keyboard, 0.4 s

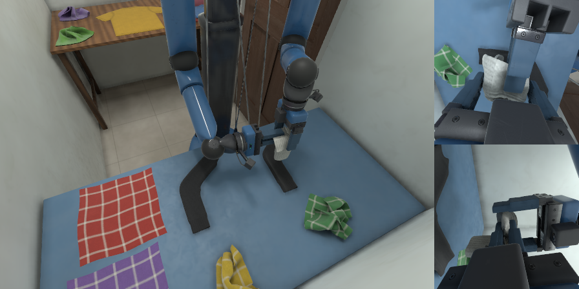R 217 535 451, 97 -2 23, -7 -97 21, 12. L 237 540 446, 4 99 -17, -23 17 96, 83. Base. Camera 1444, 2 79 61, 100 -2 0

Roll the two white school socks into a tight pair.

R> x6 L> a2 w4 x40
